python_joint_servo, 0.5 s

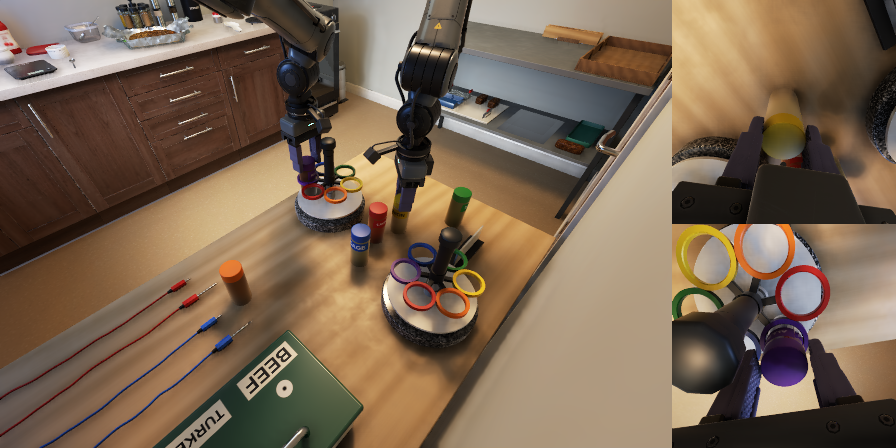R joints 80 -5 -123 112 -63 -21 25, 222 19 144, 1 0 -100, 0 -100 0, 48. L joints 85 14 -132 86 -47 -2 -152, 453 112 100, 0 0 -100, 71 -71 0, 40. Torso joints 728. Base. Camera 738 -401 579, -50 50 -70, 71 70 -1
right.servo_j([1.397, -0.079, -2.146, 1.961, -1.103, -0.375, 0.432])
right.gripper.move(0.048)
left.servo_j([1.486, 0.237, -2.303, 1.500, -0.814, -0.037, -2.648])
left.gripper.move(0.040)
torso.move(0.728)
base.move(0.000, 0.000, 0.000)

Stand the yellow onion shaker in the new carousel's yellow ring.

right.servo_j([1.453, -0.044, -2.093, 2.045, -1.151, -0.341, 0.500])
right.gripper.move(0.054)
left.servo_j([1.530, 0.257, -2.286, 1.566, -0.843, -0.040, -2.619])
left.gripper.move(0.030)
